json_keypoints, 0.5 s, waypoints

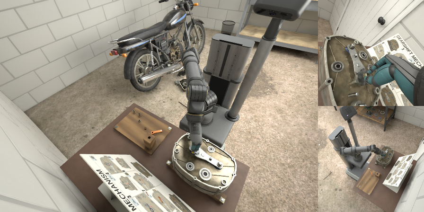R 402 103 138, 4 2 -100, 87 48 5, 0, tips 12 30 104, 13 50 106, 5 37 56. Base. Camera 700 189 695, -52 -44 -73, -60 79 -6
{"arm": {"points": [396.8, 100.5, 257.4, 392.8, 98.4, 137.0, 410.7, 108.3, 138.0], "thumb": [12.2, 30.3, 104.2], "index": [13.4, 50.2, 106.0], "middle": [5.2, 36.5, 56.1]}, "base": [0.0, 0.0, 0.000]}

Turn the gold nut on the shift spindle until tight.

{"arm": {"points": [397.2, 107.5, 256.8, 393.4, 110.2, 136.5, 409.9, 98.9, 137.4], "thumb": [14.3, 45.5, 98.7], "index": [16.4, 30.9, 98.3], "middle": [5.2, 37.1, 53.6]}, "base": [-0.1, -0.1, 0.000]}
